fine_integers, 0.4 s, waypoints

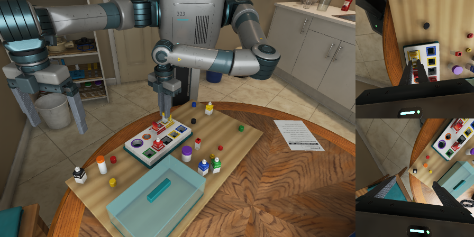R 647 -480 1014, 0 0 -100, 35 94 0, 128. L 429 -170 860, -1 1 -100, 76 65 0, 16. Camera 1129 -252 1382, -78 15 -61, 17 99 3
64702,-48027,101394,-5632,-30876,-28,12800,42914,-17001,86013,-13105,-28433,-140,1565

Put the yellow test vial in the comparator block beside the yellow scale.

64723,-48010,101389,-5634,-30874,-26,12800,42935,-17030,85221,-13103,-28431,-145,751
